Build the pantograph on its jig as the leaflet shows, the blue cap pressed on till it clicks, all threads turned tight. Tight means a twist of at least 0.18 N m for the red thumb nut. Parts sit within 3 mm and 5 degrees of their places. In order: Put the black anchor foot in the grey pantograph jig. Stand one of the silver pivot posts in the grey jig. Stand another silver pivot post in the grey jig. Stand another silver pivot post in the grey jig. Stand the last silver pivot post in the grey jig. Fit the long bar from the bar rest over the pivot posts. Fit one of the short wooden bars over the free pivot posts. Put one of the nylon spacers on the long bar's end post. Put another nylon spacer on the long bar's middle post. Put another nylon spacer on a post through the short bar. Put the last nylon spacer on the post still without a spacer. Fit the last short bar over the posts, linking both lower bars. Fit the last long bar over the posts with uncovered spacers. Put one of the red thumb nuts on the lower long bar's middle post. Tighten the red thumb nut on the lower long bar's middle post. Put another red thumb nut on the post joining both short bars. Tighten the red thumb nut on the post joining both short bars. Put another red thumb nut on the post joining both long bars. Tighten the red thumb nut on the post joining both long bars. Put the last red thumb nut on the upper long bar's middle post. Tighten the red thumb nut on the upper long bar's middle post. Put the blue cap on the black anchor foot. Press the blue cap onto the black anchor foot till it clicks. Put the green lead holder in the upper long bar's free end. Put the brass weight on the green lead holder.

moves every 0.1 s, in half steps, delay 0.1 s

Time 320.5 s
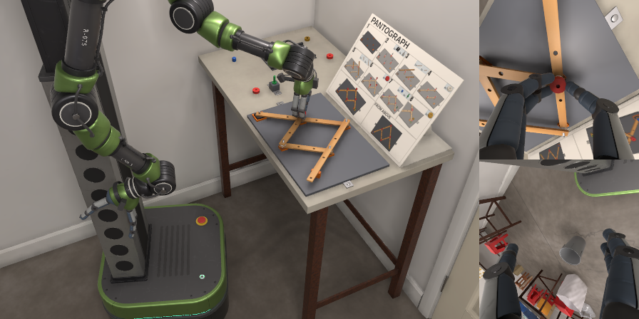C543 R389786489449584485585552500126t500425646i512574647m488574647e395672485 L535752573498600500549501587016t500518645i512485646m488484647e452673592

L500498500498632496500
L500498500498624496500
L500498500496616496500
L500498500496594498500
L500498500496558496500
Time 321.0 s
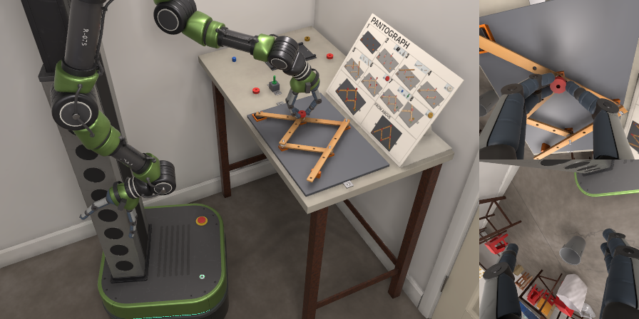C543 R389786489449584485585552500126t500425646i512574647m488574647e395672485 L536752573498600501600502500016t500518645i512485646m488484647e439678600

hold
hold
hold
hold
L500498500500500500500t500494498i500504498m500506498
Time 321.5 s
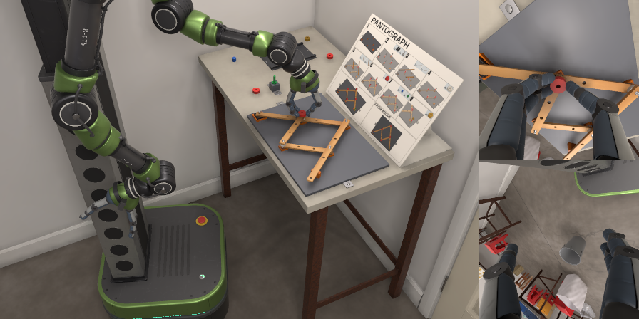C543 R389786489449584485585552500126t500425646i512574647m488574647e395672485 L536752573500600500598500482016t500518645i512485646m488484647e438678601

L500498500500498500500t500499500i500501500m500501500
L500498500500484500500t500501500i500499500m500499500
L498498502500464500500t500502500i500498500m500498500
L498498502500434500500t500503500i500496500m500496500
L498498502500410500500t500505500i500494500m500494500
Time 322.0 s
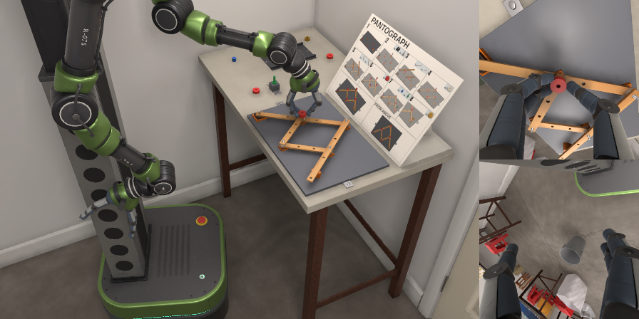C543 R389786489449584485585552500126t500425646i512574647m488574647e395672485 L536752573499600500600501496020t500520645i512483646m488482647e439678600

L500498502500390500500
L500498502502380498500t500502500
L500498502502376498500i500498500m500499499
L500498500502376498500
L500498500502376500500
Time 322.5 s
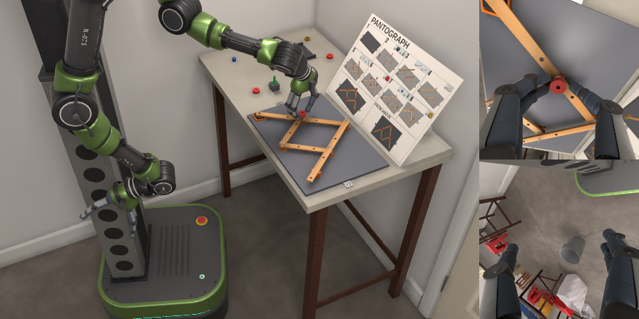C543 R389786489449584485585552500126t500425646i512574647m488574647e395672485 L535752573499600499575501566029t500524646i512478646m488477647e446676596

L498498500500376500500
L496498500500376502500
L496498502500374502500
L496496500502376502500
L496498502502376502500
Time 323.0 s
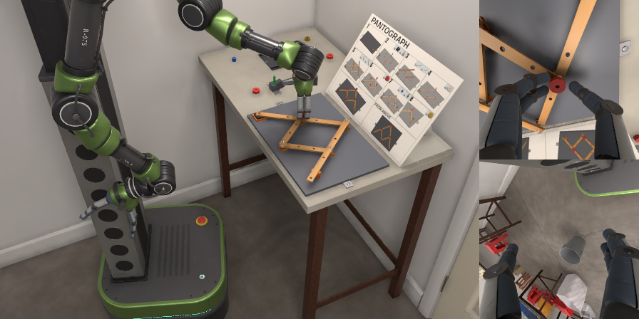C543 R389786489449584485585552500126t500425646i512574647m488574647e395672485 L535752573500600499488501599029t500524646i512477646m488477646e462668589

L496498500500376502500
L498498500500376500500
L498496500500376500500
L498498502500376500500
L496498502500376502500
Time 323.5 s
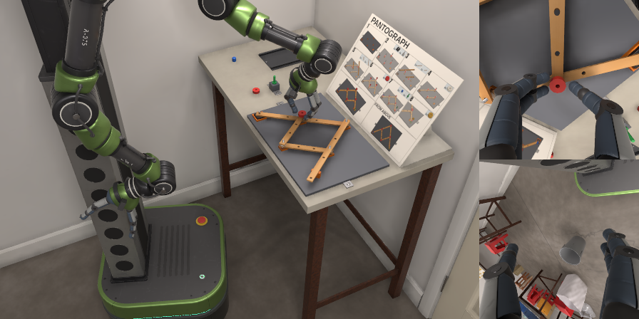C543 R389786489449584485585552500126t500425646i512574647m488574647e395672485 L535752573500600500408500539029t500524646i512477646m488477646e476660590

L498498500500376500500
L498498498500376500500
L498500498498376500500
L498498500498376500500
L498498500498376500500t500497500i500502500m500502500
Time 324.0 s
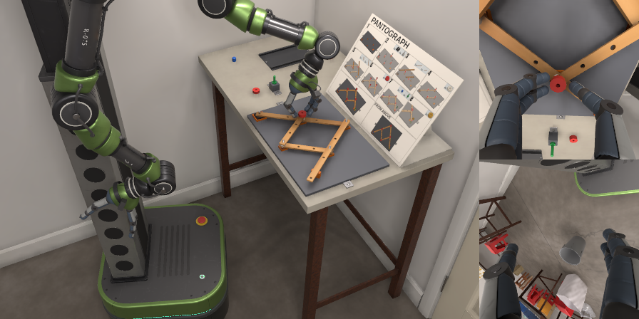C543 R389786489449584485585552500126t500425646i512574647m488574647e395672485 L535752572500600501416500446029t500524646i512477646m488477646e470666598

L498498500500376500500t500495500i500504500m500504500
L498498498500378500500t500495500
L498498500498410500500t500495500i500504500m500504500
L498498500498452500500t500495500i500504500m500504500
L500500500498484498500t500500499i500504501m500504501
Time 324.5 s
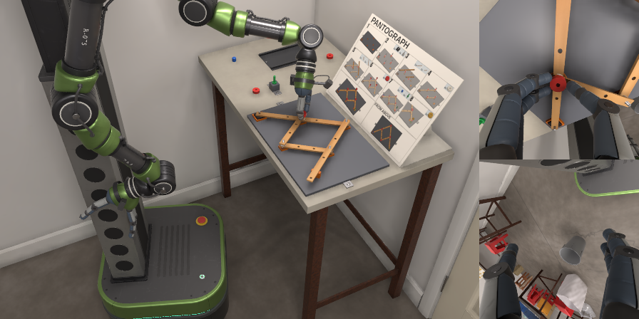C543 R389786489449584485585552500126t500425646i512574647m488574647e395672485 L535752572499600500485500401020t500519646i512481646m488481646e456673601

L498504500500498498500i500499500m500504500
L498504502500534498500t500496498i500502499m500501499
L498504502502578500500t500484494i500509496m500508496
L498500502500610500500t500478491i500515494m500512495
L496500500500622500500t500477490i500517493m500515494
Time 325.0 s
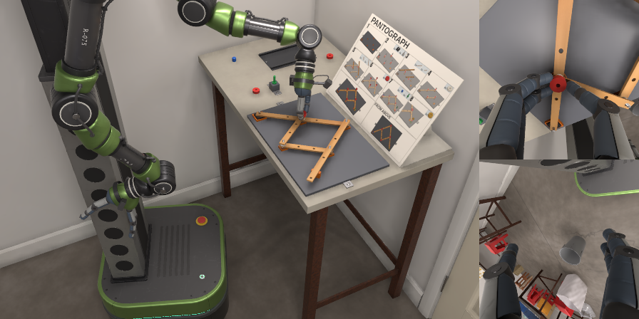C543 R389786489449585485585552500126t500425646i512574647m488574647e395672485 L535753572500600500461500408016t500517644i512482646m488484646e462670600

L498500502500626500500t500477489i500520492m500516493
L498498502500626502500t500475488i500522491m500518493
L498498502500612502500
L498498502500590502500
L498498500500576502500t500476488m500516493
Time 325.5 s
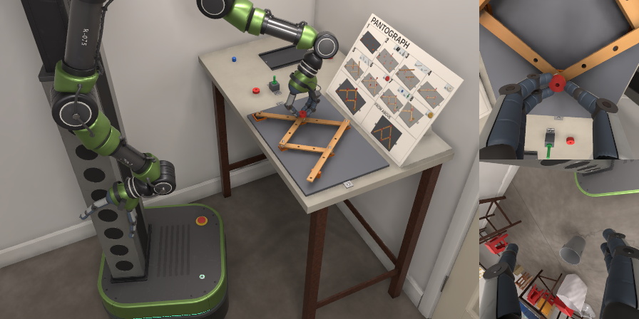C543 R389786489449584485585552500126t500425646i512574647m488574647e395672485 L535753573500600500406500467013t500515644i512482646m488486645e473663595

L498498500500568502500
L498498500500568500500
L498498500500566500500
L498498500502548500500
L496498498502526502500
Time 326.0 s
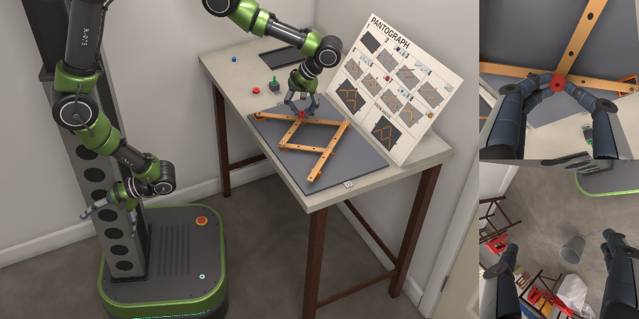C543 R389786489449584485585552500126t500425646i512574647m488574647e395672485 L535753573500600499402500521013t500515644i512482646m488486645e477660591

hold
Li500523490
L496498498500502500500
hold
hold
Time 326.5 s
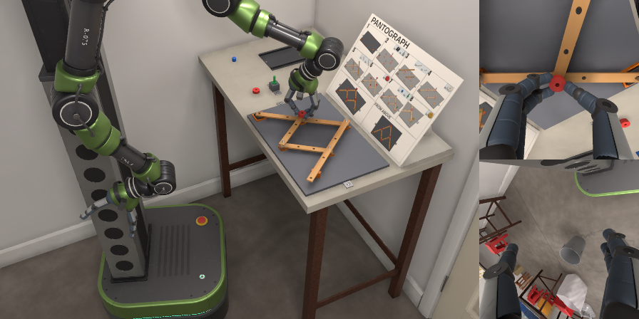C543 R389786489449584485585552500126t500425646i512574647m488574647e395672485 L535753573500600500405500532013t500515644i512482646m488486645e477660590

hold
L496498500500514500500
L496498500500530500500
L496500500500540500500
L496500498500540500500
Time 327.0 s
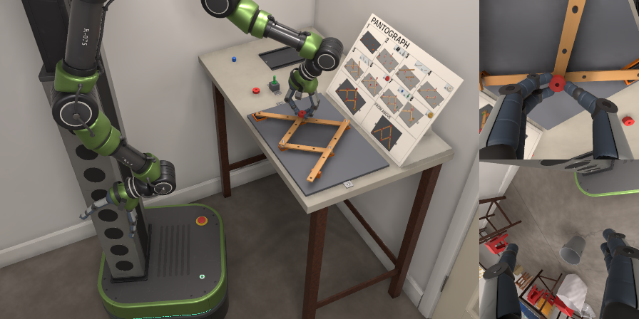C543 R389786489449584485585552500126t500425646i512574647m488574647e395672485 L535753573500600500409500542013t500515644i512482646m488486645e476660589

L496498498500528502500
hold
hold
hold
L496500500500538500500
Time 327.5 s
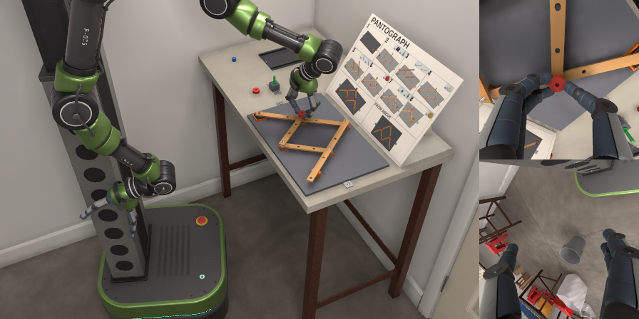C543 R389786489449584485585552500126t500425646i512574647m488574647e395672485 L535753573499600500416500555013t500515644i512482646m488486645e476660588

L496500500500572500500t500477489i500524489
L496500500500588500500
L494500500502580500500
L494500500502572500500
L494500500500568500500
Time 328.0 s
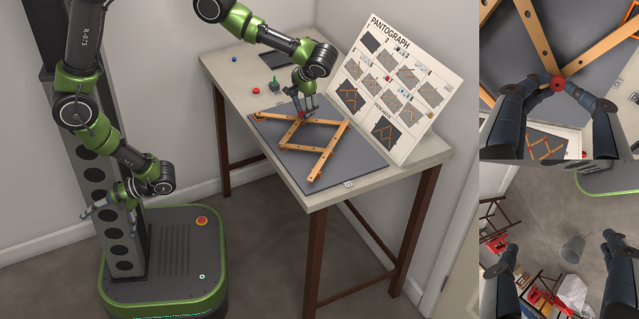C543 R389786489449584485585552500126t500425646i512574647m488574647e395672485 L536752573500600499448500585013t500515644i512482646m488486645e471664587

L494500502500568500500
L494500500500564500500
L492500502502546500500
L492500502m500514494
hold
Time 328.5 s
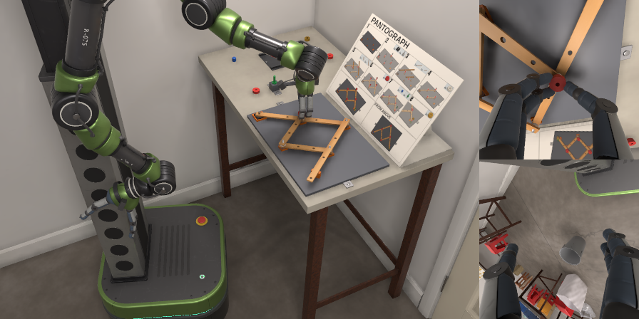C543 R389786489449584485585552500126t500425646i512574647m488574647e395672485 L536752573500600499492501600013t500515644i512482646m488487645e463668588

hold
Lt500482493i500519493m500511496
Lt500494498i500507498m500504499
Lt500501500i500499500m500499500
Lt500502500i500498500m500498500
Lt500503500i500497500m500497500
Lt500503500i500497500m500497500
